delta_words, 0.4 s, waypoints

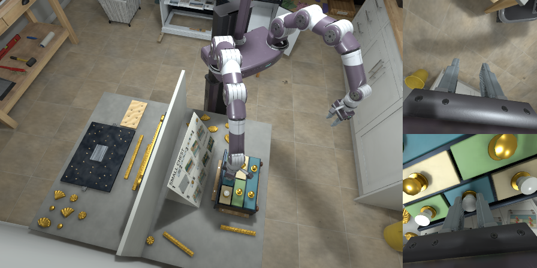R 180 1124 387, 1 100 -1, -39 0 -92, 26. L 706 967 635, -1 100 1, -22 -1 98, 40. Base. Camera 1255, 2 87 49, 100 -3 0

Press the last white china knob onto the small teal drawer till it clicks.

R down 1 tipaway 0 open 14 L right 0 B500500500
